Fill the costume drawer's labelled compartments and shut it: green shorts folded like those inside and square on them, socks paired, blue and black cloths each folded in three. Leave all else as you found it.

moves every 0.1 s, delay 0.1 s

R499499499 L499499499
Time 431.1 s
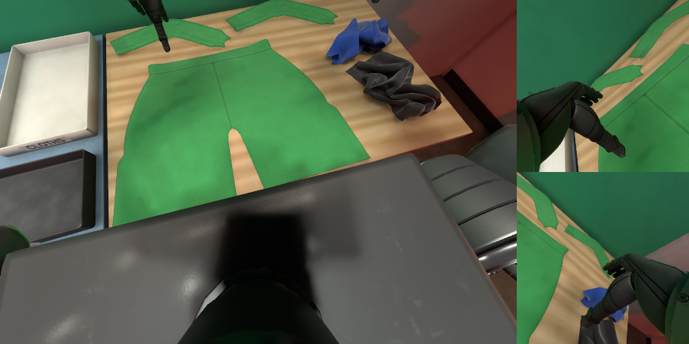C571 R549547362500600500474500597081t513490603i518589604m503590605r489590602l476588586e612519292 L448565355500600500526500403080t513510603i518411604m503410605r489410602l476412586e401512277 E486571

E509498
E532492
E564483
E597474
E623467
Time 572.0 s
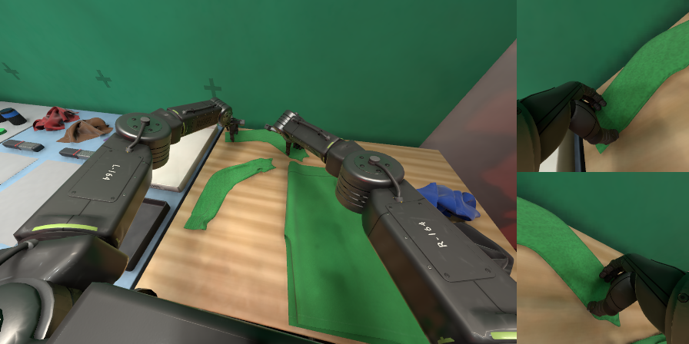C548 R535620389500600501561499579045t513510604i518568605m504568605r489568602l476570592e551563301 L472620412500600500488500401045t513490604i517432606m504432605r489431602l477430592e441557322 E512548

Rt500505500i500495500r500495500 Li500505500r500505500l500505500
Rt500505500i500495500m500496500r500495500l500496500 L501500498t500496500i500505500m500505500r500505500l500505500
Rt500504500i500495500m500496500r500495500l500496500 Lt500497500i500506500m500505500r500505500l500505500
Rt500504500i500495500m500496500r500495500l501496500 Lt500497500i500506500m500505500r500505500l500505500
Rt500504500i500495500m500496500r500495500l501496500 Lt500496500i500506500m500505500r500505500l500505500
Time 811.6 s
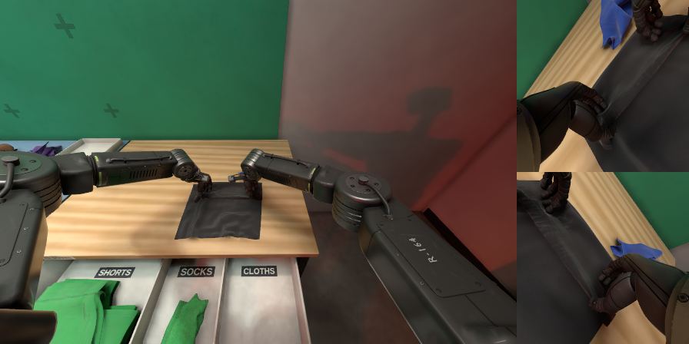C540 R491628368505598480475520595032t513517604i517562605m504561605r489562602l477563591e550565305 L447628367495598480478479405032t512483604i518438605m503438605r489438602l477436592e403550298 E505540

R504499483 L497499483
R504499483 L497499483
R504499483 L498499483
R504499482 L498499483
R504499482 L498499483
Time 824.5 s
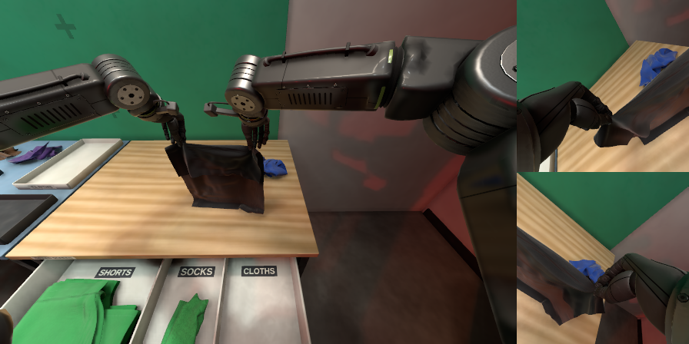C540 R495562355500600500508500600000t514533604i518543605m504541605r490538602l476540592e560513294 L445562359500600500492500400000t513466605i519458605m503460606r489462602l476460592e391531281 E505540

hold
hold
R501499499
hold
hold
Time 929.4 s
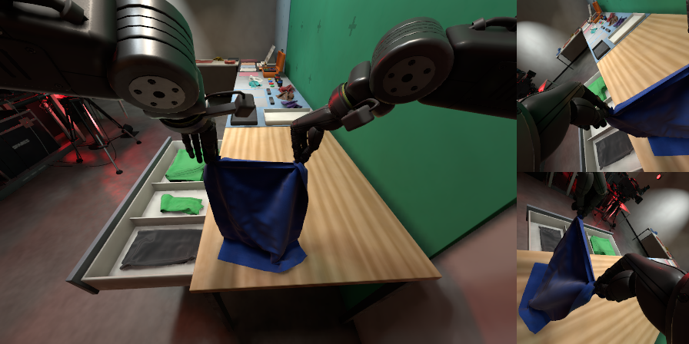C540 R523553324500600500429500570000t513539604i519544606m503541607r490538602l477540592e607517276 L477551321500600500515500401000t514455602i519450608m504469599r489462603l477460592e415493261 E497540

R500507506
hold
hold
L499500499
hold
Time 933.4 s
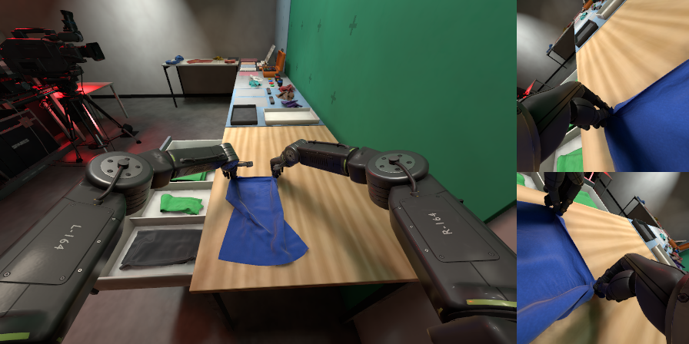C540 R519626393500600499451500587000t513542602i519540605m503542607r490538602l477540592e567558312 L473626390500600500515500401000t514455602i519450608m504469599r489462603l477460592e437556306 E497540

hold
hold
L499499499
E501502
E506514
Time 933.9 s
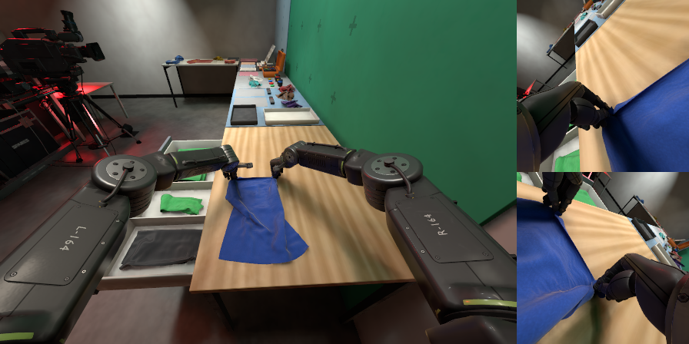C540 R519627394500600500452500588000t513543602i519540605m502542607r490538602l477540592e566559312 L473627391500600500515500401000t514455602i519450608m504469599r490462603l477460592e438557306 E497540

E511529
E513535
hold
hold
hold
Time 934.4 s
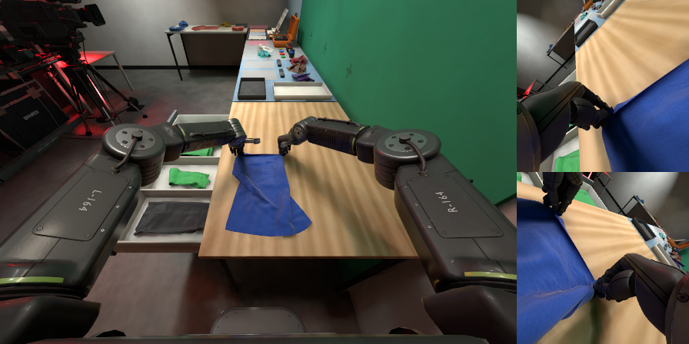C547 R526625394500600500456500590000t513543602i519540605m502542607r490538602l477540592e570557310 L481625393500600500511500401000t514455602i519450608m504469599r490462603l477460592e442555311 E500547

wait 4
Rt505529480i496480489m502485491r500501500l499500500 Lt504472480i495530486m500499501r500499500l499499500
Rt503514491i498491495m501496495r499508501l499504500 Lt502487491i497519492m499492503r499493500l497493501
Rt500489501i499509500m501511499r498520502l498518501 Lt499513502i498499499m499478506r499484501l498481501
Rt500475502i500520500m501516499r500520501l499525500 Lt499525503i498493498m499471506r499478500l500480501
Rt500470503i499520500m501514498r501512499l501518499 Lt500529503i498486498m499480504r500483500l502484499
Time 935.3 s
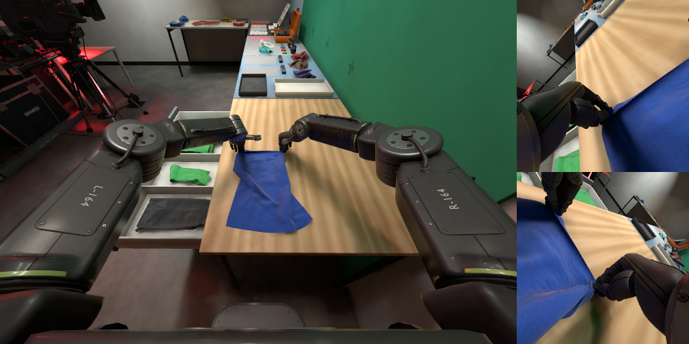C548 R527625394500600500456500590000t513543601i520542605m502546606r489547604l476546593e570557310 L481625393500600500510500401000t513457602i519450607m503461602r489455603l475452593e442555311 E500548

Rt501477502i498519499m501513498r501507498 Lt499523500i499487498m500488500r501490499
Rt500492501i498509500m500506500r500504499 Lt499509499i500493499l501496499
Ri499502500m500502500 Lt500502500i500499500
Rt500502500i500498501
Rm500499500
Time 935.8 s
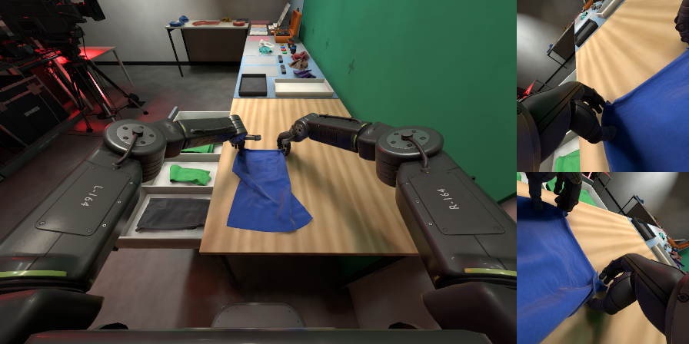C548 R527625394500600500456500590037t513515605i517565605m504563605r489562602l477564592e570557310 L481625393500600500510500401034t512485604i518437605m503438605r489438602l477436592e442555311 E500548

Ri500498500 Lt500499500
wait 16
R500498497
hold
hold
hold
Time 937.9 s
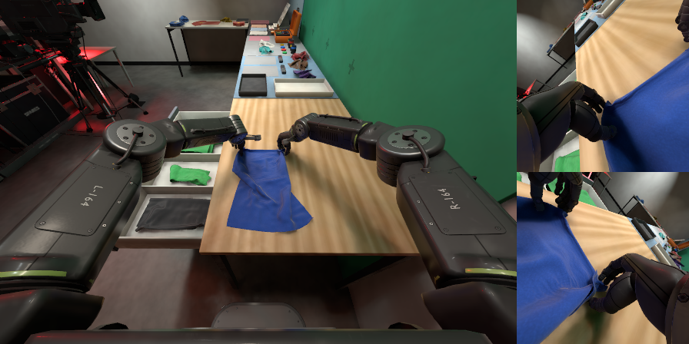C548 R527624394500600500456500590033t513516604i517562605m504562605r489562602l477564592e571556310 L481625393500600500510500401033t513484604i518438605m503438605r489437602l477436592e442555311 E500548

R500490498 L499490498
R501481499500501500500 L499481498500501500500
R502474498 L498474498
R504474495500502499500e505482498 L498474495500502500500
R507478481500504499500e516470494 L498478483500503500500
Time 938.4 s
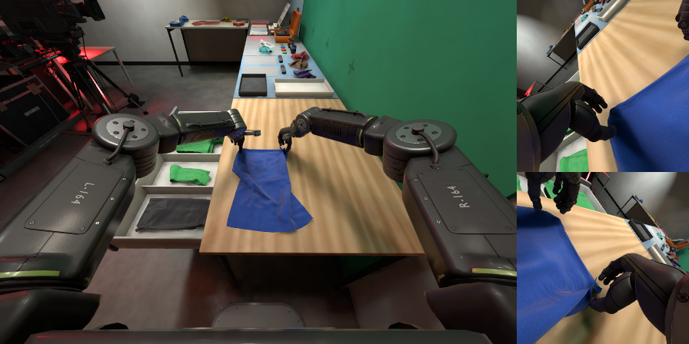C548 R528618394500600500457500590033t513516604i517562605m504562605r489562602l477564592e572553310 L481618393500600500509500400033t513484604i518438605m503438605r489437602l477436592e440552311 E500548

R510484464500506500500e531467487 L499485467500504500500
R513489451500508500500e540472482 L499488456500504500500
R514491446500508501500e543483479 L500490452500504500500
R513490446500508500500e541491478 L500490453499505500500
R513491447499508500500e538494477 L500492454499505500500
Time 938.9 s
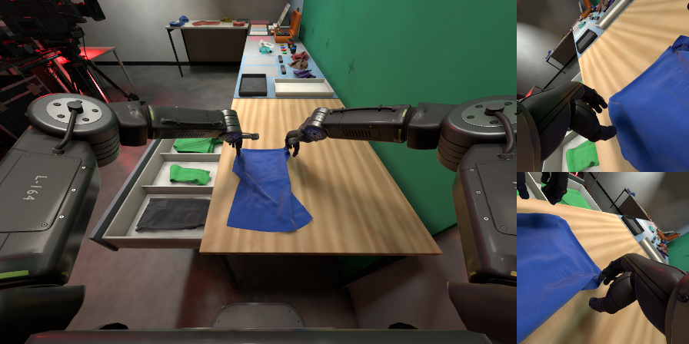C548 R533612377500600501467499594033t513516604i517562605m504562605r489562602l477564592e586540304 L481612378500600501503501400033t513484604i518438605m503438605r489437602l477436592e428542308 E500548

R510496448499507500500e531495479 L500496455499505499500
R508502448499507500500e526498481 L500502456499504500500
R507506448499506500500e525501481 L500506457499504500500
R507507448499506500500e521504483 L500507457499505500500
R507506449500505500500 L500507457499505500500
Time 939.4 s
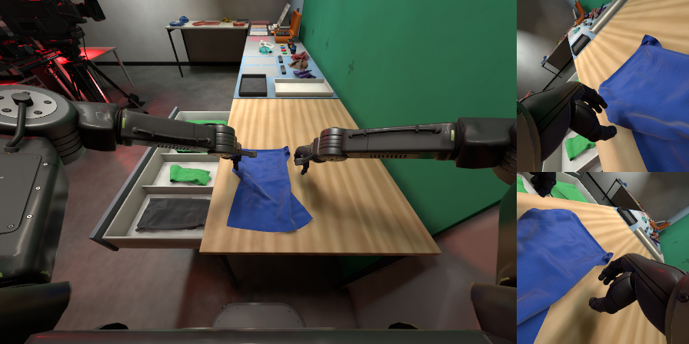C548 R538612354500600501477500597033t513516604i517562605m504562605r489562602l477564592e601538294 L481612358500600501496501400033t513484604i518438605m503438605r489437602l477436592e418537304 E500548

R506506451500505500500 L500506460499504500500e490499495
R504504466 L500505472499503500500
R502502483
hold
hold
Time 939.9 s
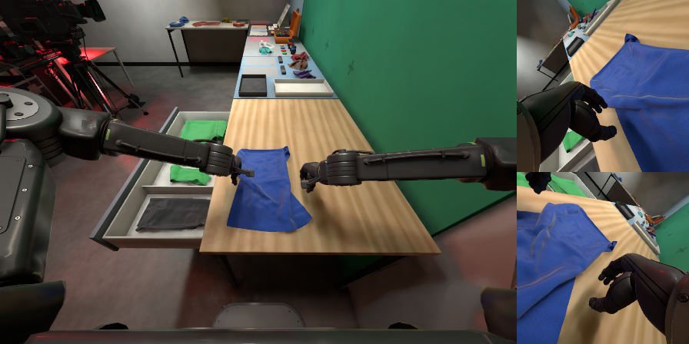C548 R540614339500600501483499598033t513516604i517562605m504562605r489562602l477564592e609541288 L481614346500600500491500400033t513484604i518438605m503438605r489437602l477436592e414537302 E500548

hold
R497505491500495500500 L502505494500501500500
R495511483500489500500 L505510490500502500500
R494515477500485500500 L508515487500502500500
R494516476500484500500e510515492 L508515487500503500500
